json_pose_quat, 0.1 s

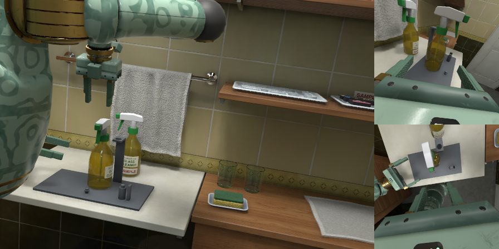R 358 -76 1165, 21 10 -97, 33 -94 -3, 50. L 386 75 972, 56 -81 -19, -82 -57 1, 110. Base. Camera -447 -712 1369, 89 40 -24, 43 -89 13
{"right": {"position": [0.358, -0.076, 1.165], "rotation": [0.035, -0.980, -0.162, -0.113], "gripper": 0.050}, "left": {"position": [0.386, 0.075, 0.972], "rotation": [0.297, 0.684, -0.358, 0.561], "gripper": 0.110}, "base": [0.000, 0.000, 0.000]}

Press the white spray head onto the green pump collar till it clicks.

{"done": true}
